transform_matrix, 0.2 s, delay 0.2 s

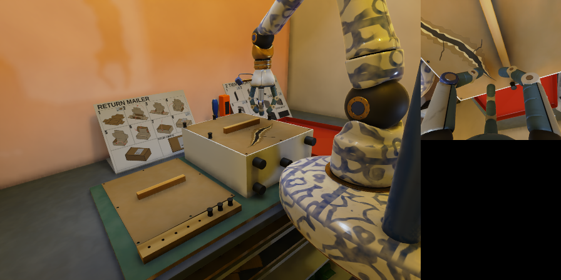R 446 -84 215, -1 1 -100, 59 -81 -1, 33, tips 0 -24 146, 21 12 146, -21 13 146. Base. Camera -130 567 434, 76 -54 -35, -60 -80 -7
matrix: 0.809 0.588 -0.007 0.446 0.588 -0.809 0.007 -0.084 -0.001 -0.010 -1.000 0.215; gripper: 0.033; thumb: 0.000 -0.024 0.146; index: 0.021 0.012 0.146; middle: -0.021 0.013 0.146
base: 0.000 0.000 0.000

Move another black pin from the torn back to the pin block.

matrix: 0.983 0.184 -0.005 0.479 0.184 -0.983 -0.008 -0.163 -0.006 0.007 -1.000 0.202; index: 0.021 0.013 0.146; middle: -0.022 0.013 0.146
